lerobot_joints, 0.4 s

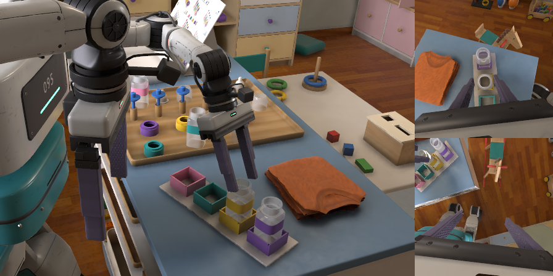R joints -12 134 45 123 -40 85 -127, 302 -219 323, 0 0 -100, 0 -100 0, 128. L joints 80 45 -80 111 -106 74 27, 509 119 128, 32 -26 -91, -63 -78 0, 58. Torso joints 298. Base. Camera 452 -757 760, -2 85 -52, 100 6 5
{"right_j1.pos": -12.2, "right_j2.pos": 134.5, "right_j3.pos": 44.6, "right_j4.pos": 122.7, "right_j5.pos": -40.3, "right_j6.pos": 85.1, "right_j7.pos": -126.6, "right_grip.pos": 100, "left_j1.pos": 80.3, "left_j2.pos": 45.1, "left_j3.pos": -79.8, "left_j4.pos": 110.6, "left_j5.pos": -105.9, "left_j6.pos": 73.7, "left_j7.pos": 26.5, "left_grip.pos": 45, "t1.pos": 298.2, "forward.pos": 0.0, "left.pos": 0.0, "turn_left.pos": 0.0}

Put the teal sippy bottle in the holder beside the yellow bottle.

{"right_j1.pos": -12.2, "right_j2.pos": 134.4, "right_j3.pos": 44.6, "right_j4.pos": 122.8, "right_j5.pos": -40.3, "right_j6.pos": 85.1, "right_j7.pos": -126.6, "right_grip.pos": 100, "left_j1.pos": 81.9, "left_j2.pos": 57.7, "left_j3.pos": -75.7, "left_j4.pos": 116.9, "left_j5.pos": -98.3, "left_j6.pos": 76.9, "left_j7.pos": 20.4, "left_grip.pos": 48, "t1.pos": 298.3, "forward.pos": -0.3, "left.pos": 0.0, "turn_left.pos": 0.0}
